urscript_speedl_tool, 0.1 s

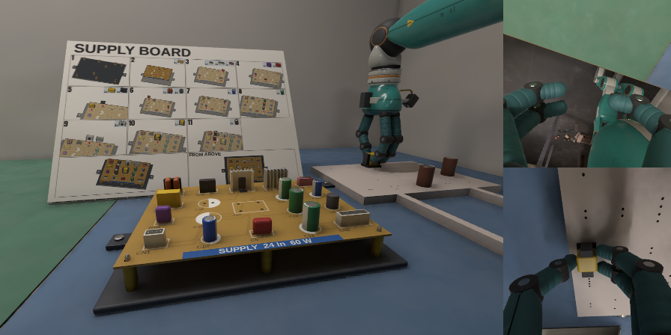R 275 105 508, 0 100 0, 19 0 -98, 21, tips 0 -19 146, 12 18 147, -12 19 147. L -355 -54 17, -1 100 0, 89 1 46, 43, tips 0 31 130, 12 -29 130, -12 -29 131. Base. Head -11 15. Camera 149, 0 26 97, 100 0 0

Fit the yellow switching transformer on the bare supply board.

speedl(in_tool([0.000, 0.000, 0.000, 0.00, 0.00, 0.00]), a=5) # right
rq_move(247) # right
set_thumb([0.000, 0.041, -0.025]) # right
set_index([0.000, -0.033, -0.011]) # right
set_middle([0.000, -0.033, -0.011]) # right
speedl(in_tool([0.000, 0.000, 0.000, 0.00, 0.00, 0.00]), a=5) # left
rq_move(168) # left
set_thumb([0.000, 0.000, 0.000]) # left
set_index([0.000, 0.000, 0.000]) # left
set_middle([0.000, 0.000, 0.000]) # left
set_base([0.000, 0.000, 0.00])
set_head([0.00, 0.00])
